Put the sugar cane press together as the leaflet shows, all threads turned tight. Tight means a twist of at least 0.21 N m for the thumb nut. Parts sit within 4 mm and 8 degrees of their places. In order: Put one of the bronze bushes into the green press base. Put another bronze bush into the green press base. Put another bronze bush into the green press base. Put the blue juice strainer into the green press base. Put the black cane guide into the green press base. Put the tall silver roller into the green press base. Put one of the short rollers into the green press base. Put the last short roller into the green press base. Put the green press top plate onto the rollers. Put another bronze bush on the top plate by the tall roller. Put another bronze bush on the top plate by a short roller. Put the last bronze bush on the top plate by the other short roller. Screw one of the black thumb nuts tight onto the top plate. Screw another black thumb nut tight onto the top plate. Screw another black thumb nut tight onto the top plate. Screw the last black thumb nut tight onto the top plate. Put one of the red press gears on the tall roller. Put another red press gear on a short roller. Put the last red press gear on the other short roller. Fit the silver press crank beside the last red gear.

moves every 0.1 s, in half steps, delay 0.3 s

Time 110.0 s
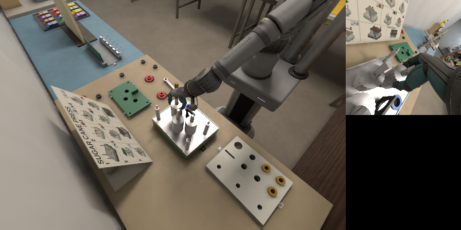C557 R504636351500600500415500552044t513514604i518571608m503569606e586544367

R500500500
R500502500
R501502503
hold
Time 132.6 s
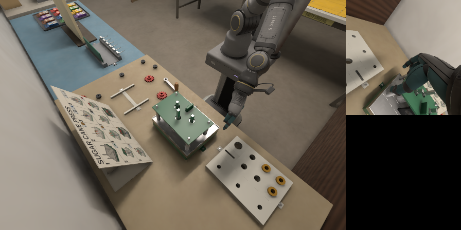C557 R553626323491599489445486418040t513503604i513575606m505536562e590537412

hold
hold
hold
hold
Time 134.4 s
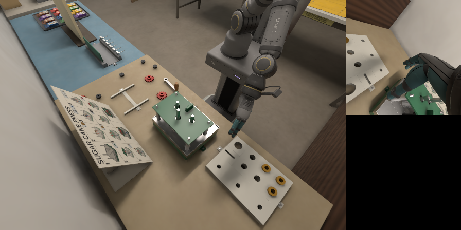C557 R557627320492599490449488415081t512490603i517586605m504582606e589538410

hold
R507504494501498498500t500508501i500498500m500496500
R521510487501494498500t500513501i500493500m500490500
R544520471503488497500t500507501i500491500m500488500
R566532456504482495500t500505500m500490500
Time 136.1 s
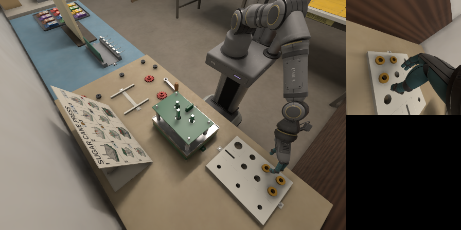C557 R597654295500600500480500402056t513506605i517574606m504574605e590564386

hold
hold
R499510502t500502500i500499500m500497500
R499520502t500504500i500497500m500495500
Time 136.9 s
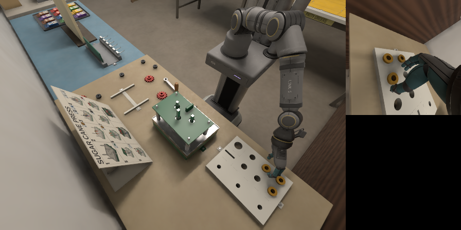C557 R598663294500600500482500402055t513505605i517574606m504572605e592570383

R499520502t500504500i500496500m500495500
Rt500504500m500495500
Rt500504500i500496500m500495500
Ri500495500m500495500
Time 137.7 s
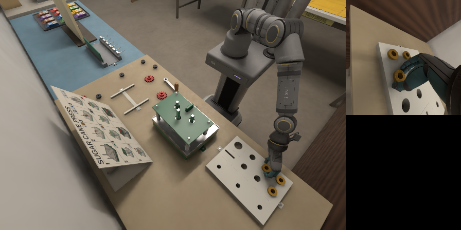C557 R599670293500600500481500402038t513513605i517567606m504560605e594575382

Rt500506500i500493500m500500499
Rt500501499i500493499
Ri500493499
Rt500506499i500497499m500498500
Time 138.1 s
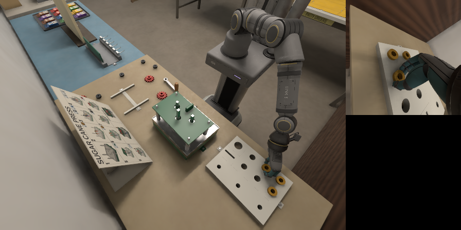C557 R599670293500600500481500402031t513515605i518561606m504556606e594575382

Rt500513498i499494498m500496499
Rt501518497i499491498m500495499
R499500502t501518496i499490497m500495498
R497496501
R497492501m500494498
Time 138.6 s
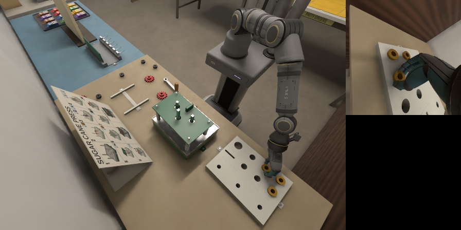C557 R599670293500600500481500402027t513517604i518556605m504556605e594575382

R497484501t501514497i500491498m500495498
R499472502t501511498i500493498m500496499
R499456502
R492436503500502500500
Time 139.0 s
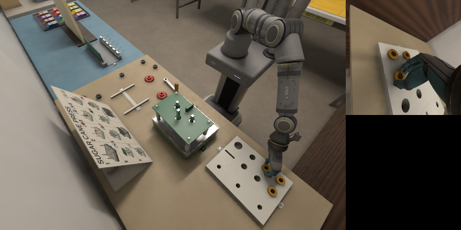C557 R598670293500600500481500402026t513518604i517556605m503556605e594575382

R482412508500506500500
R460396518500514500500t500512497i499492498m500495498
R431392532500524500500t501514497i499491498e470416542
R406400544500534500500t501516497i500490498m501494498
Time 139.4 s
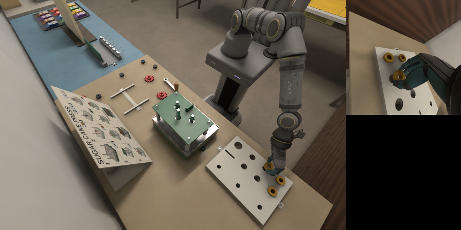C557 R598662294500600500481500402026t513518605i518556605m503556605e593571383

R386412553500542500500t501516496i500490497
R375424557502546501500
R367432560502548501500m500494498
R365436561502550501500
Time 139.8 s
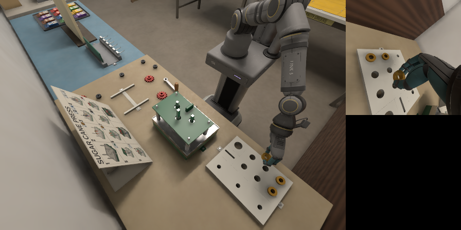C557 R587645299500600499468499405026t513518605i518556606m503556605e589557389

R367440562500550500500
R367442562500550500500
R364446563500550500500
R362448563502550501500
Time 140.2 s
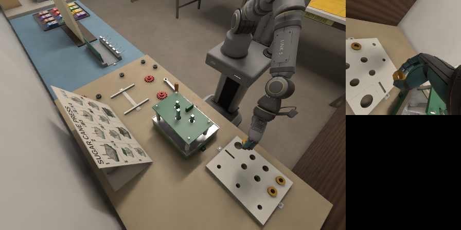C557 R566634308500600500443500418026t513518604i518556605m504556605e585547397

R362450563500550500500
R364450563500550500500
R361452564500552500500
R364454563500550500500
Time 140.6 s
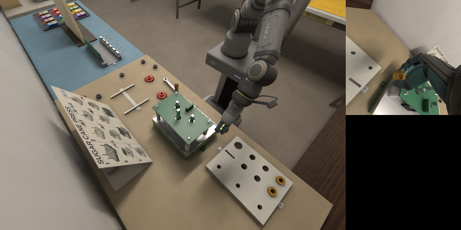C557 R543625318500600500422500437026t513518604i518556605m503556605e581542404

R367460562500550500500
R380472555502544501500
R399488545502538501500
R429506531500526500500
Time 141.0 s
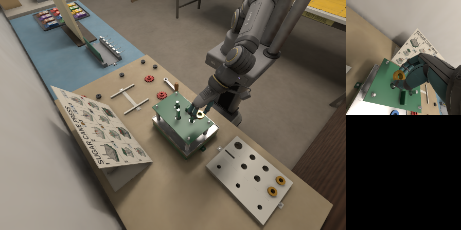C557 R521617328500600500407500462025t513518604i518556605m503556605e576541406

R459522520
R483524510500506500500
R496518505
hold
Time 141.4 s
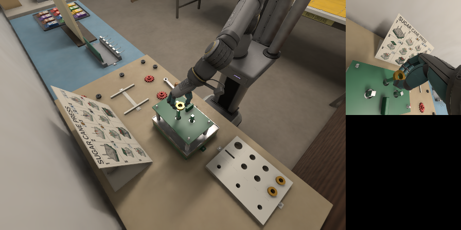C557 R505616335500600500402500482025t513518604i518556605m503556605e571542405

hold
hold
Rm500493497
hold
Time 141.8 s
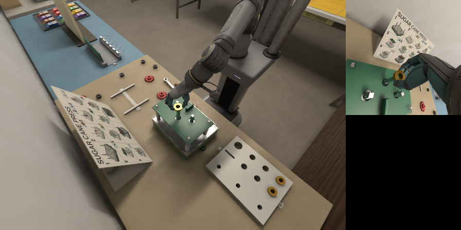C557 R504619336500600500401500484025t513518604i518556605m503556605e571544404

R500500500
R500504500
R500506500
R500506500
R500506500
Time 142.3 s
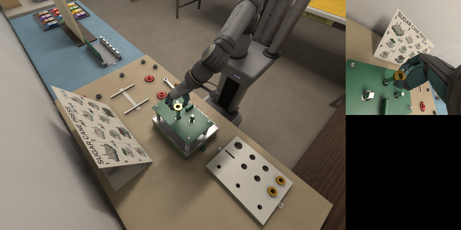C557 R504619336500600500401500484025t513518604i518556605m503556605e571544404

R499506502
hold
R499502502
hold
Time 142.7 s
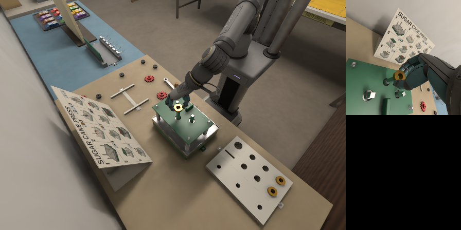C557 R504620336500600500401500484025t513518604i518556605m503556605e571544403

hold
hold
R499524502
R499548502
R500556500
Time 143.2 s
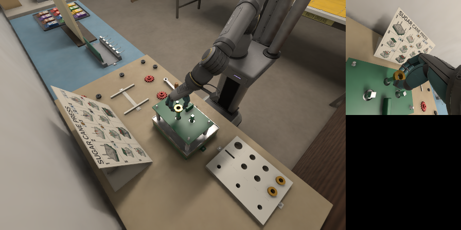C557 R504621336500600500401500484025t513518604i518556605m503556605e571544403

R498546499
R499532502
R499522502
R499514502
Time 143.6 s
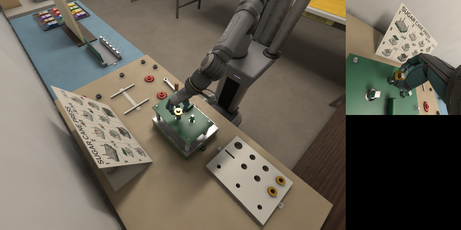C557 R504628336500600500401500484025t513518604i518556605m503556605e571546401

R497510501
R497506501
R497506501
hold
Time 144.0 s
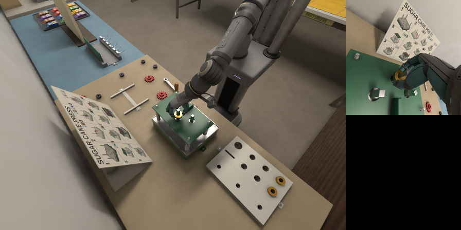C557 R504632336500600500401500484025t513518604i518556605m503556605e570548399

hold
hold
hold
R501504503
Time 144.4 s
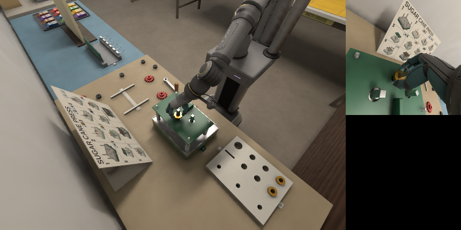C557 R504633336500600500401500484025t513518604i518556605m503556605e570548399

R501510503
R501512503
R499510502
R499506502
R499504502
hold
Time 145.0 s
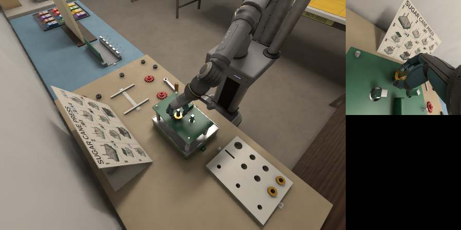C557 R504634336500600500401500484025t513518604i518556605m503556605e570548398

hold
hold
hold
hold
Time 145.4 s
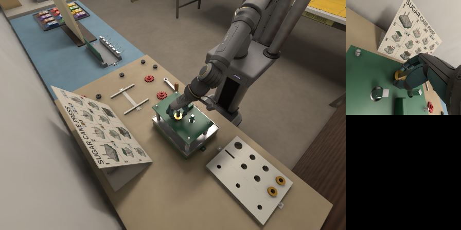C557 R504635336500600500401500484025t513518604i518556605m503556605e570549398

hold
R501498503
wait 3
R499502502t501519496i499489497m501492497
R499504502t501523494i499486496m501490496
R500506500t501524493
R500506500i499485495
R500506500
R499506502
